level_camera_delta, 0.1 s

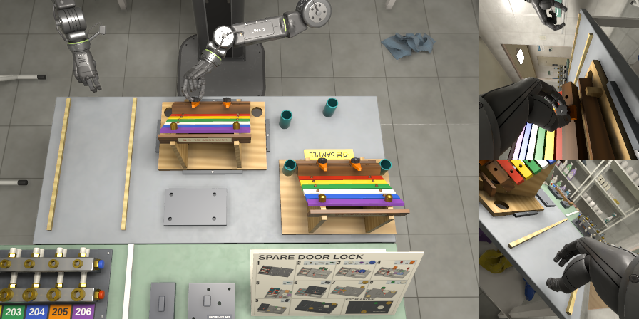R -454 1156 675, 0 100 -10, 20 -10 -97, 30, tips 13 18 104, 20 61 105, 5 61 106, -8 34 56, -18 33 50. L -136 1152 620, 1 64 -77, 90 33 29, 17, tips 14 -24 104, 19 -53 104, 4 -53 104, -8 -34 50, -18 -33 45. Base. Camera 1246, 0 94 34, 100 0 0

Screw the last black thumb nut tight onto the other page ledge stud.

R500500500500500500499t500500500i500499500m500500500r500500500l499500500 L502500501502548444485t500486496i500504499m500507497r500500499l500499499 B500500500
